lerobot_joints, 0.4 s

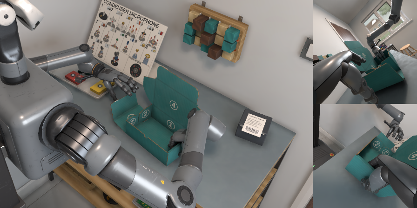R joints 22 54 -29 98 91 -76 -68, 500 -232 28, 0 -1 -100, -7 100 -1, 3, tips 17 41 121, 25 62 122, 6 60 124, -14 59 120. L joints 14 43 -19 96 120 -58 -78, 525 111 94, 14 -66 -74, -15 72 -67, 96, tips 17 13 122, 29 -104 124, 6 -107 124, -18 -107 121. Torso joints 683. Camera -245 -700 1059, 58 47 -67, 67 -73 7
{"right_j1.pos": 21.9, "right_j2.pos": 53.5, "right_j3.pos": -29.5, "right_j4.pos": 98.0, "right_j5.pos": 90.8, "right_j6.pos": -75.6, "right_j7.pos": -68.3, "right_grip.pos": 4, "right_thumb_x.pos": 16.6, "right_thumb_y.pos": 40.9, "right_thumb_z.pos": 120.8, "right_index_x.pos": 24.9, "right_index_y.pos": 61.9, "right_index_z.pos": 122.1, "right_middle_x.pos": 5.6, "right_middle_y.pos": 59.6, "right_middle_z.pos": 124.0, "right_ring_x.pos": -13.7, "right_ring_y.pos": 59.3, "right_ring_z.pos": 119.8, "left_j1.pos": 13.6, "left_j2.pos": 43.5, "left_j3.pos": -18.7, "left_j4.pos": 96.0, "left_j5.pos": 120.4, "left_j6.pos": -57.9, "left_j7.pos": -78.4, "left_grip.pos": 100, "left_thumb_x.pos": 17.0, "left_thumb_y.pos": 12.9, "left_thumb_z.pos": 121.9, "left_index_x.pos": 28.9, "left_index_y.pos": -104.1, "left_index_z.pos": 124.1, "left_middle_x.pos": 5.6, "left_middle_y.pos": -107.0, "left_middle_z.pos": 124.5, "left_ring_x.pos": -18.0, "left_ring_y.pos": -106.9, "left_ring_z.pos": 121.0, "t1.pos": 682.7}

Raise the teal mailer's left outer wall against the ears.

{"right_j1.pos": 21.8, "right_j2.pos": 53.2, "right_j3.pos": -29.8, "right_j4.pos": 97.6, "right_j5.pos": 90.5, "right_j6.pos": -75.4, "right_j7.pos": -68.2, "right_grip.pos": 0, "right_thumb_x.pos": 21.3, "right_thumb_y.pos": 67.0, "right_thumb_z.pos": 107.5, "right_index_x.pos": 24.0, "right_index_y.pos": 54.3, "right_index_z.pos": 119.9, "right_middle_x.pos": 5.6, "right_middle_y.pos": 45.6, "right_middle_z.pos": 118.0, "right_ring_x.pos": -13.7, "right_ring_y.pos": 58.8, "right_ring_z.pos": 120.4, "left_j1.pos": 13.6, "left_j2.pos": 34.8, "left_j3.pos": -20.2, "left_j4.pos": 88.5, "left_j5.pos": 123.5, "left_j6.pos": -60.0, "left_j7.pos": -88.3, "left_grip.pos": 100, "left_thumb_x.pos": 16.9, "left_thumb_y.pos": 13.1, "left_thumb_z.pos": 121.9, "left_index_x.pos": 28.5, "left_index_y.pos": -105.8, "left_index_z.pos": 123.7, "left_middle_x.pos": 5.6, "left_middle_y.pos": -107.1, "left_middle_z.pos": 124.2, "left_ring_x.pos": -18.2, "left_ring_y.pos": -106.3, "left_ring_z.pos": 121.1, "t1.pos": 681.9}
